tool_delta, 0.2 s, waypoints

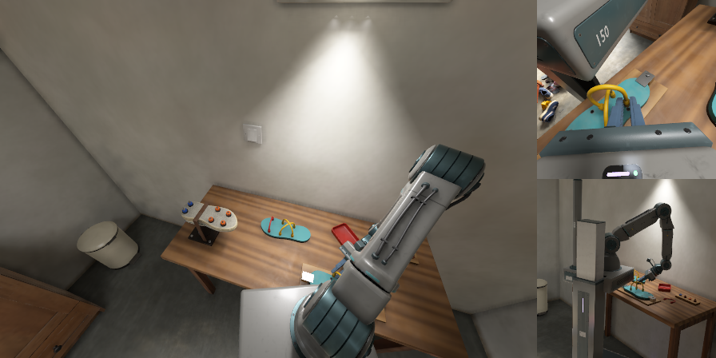R 263 742 243, -68 63 -38, -48 1 87, 11. Base. Camera 825, 0 70 72, 100 0 0

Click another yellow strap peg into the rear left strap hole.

R487500509500500500489 B500500500
